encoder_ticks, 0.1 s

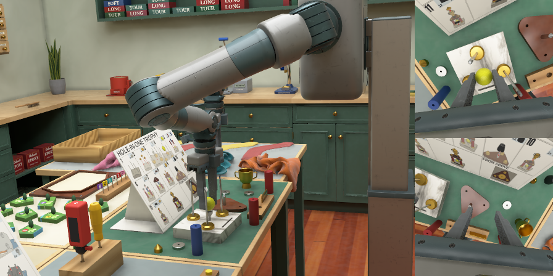R joints 78 33 -107 120 -111 76 -99, 463 -119 168, 0 0 -100, 18 -98 0, 56. L joints 69 33 -111 121 57 -74 80, 414 125 92, 0 0 -100, -28 -96 0, 41. Torso joints 875. Base. Camera -126 1547 642, 34 -91 -22, -94 -34 -6
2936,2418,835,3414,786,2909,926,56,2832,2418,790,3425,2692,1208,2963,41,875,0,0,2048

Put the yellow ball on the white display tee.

2936,2418,835,3414,786,2909,926,56,2825,2417,788,3419,2684,1212,2963,31,875,0,0,2048
